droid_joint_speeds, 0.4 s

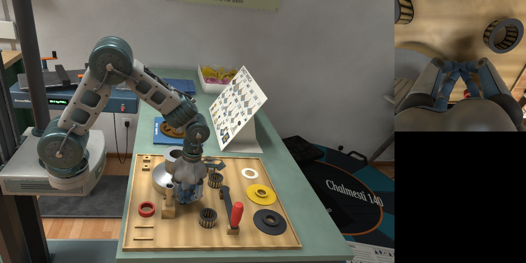R joints 68 -72 22 115 0 46 140, 466 -129 880, -4 0 -100, -72 -69 3, 7, tips 0 -13 157, 13 0 156, 0 13 156, -12 0 156. Torso joints 583. Base. Camera 374 -851 1550, 13 86 -50, 99 -9 10

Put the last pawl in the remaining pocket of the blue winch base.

[0.05, -0.03, 0.05, -0.09, -0.01, 0.00, 0.67, 1.00, 0.000, 0.005, -0.003, -0.006, 0.000, -0.004, 0.000, -0.011, -0.004, 0.007, 0.000, -0.003, -0.001, 0.000, 0.000, 0.000]
